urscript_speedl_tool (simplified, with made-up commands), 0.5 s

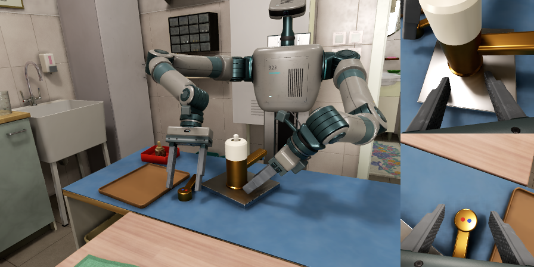R -69 360 683, -16 85 -51, -95 0 31, 74. L 127 368 690, -57 73 38, 56 0 83, 57. Base. Camera 400, -2 30 96, 100 6 0

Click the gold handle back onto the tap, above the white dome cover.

right: speedl(in_tool([-0.014, 0.000, 0.022, 0.00, 0.00, 0.00]), a=5)
right: rq_move(108)
left: speedl(in_tool([0.000, 0.000, 0.000, 0.00, 0.00, 0.00]), a=5)
left: rq_move(140)
set_base([0.000, 0.000, 0.000])
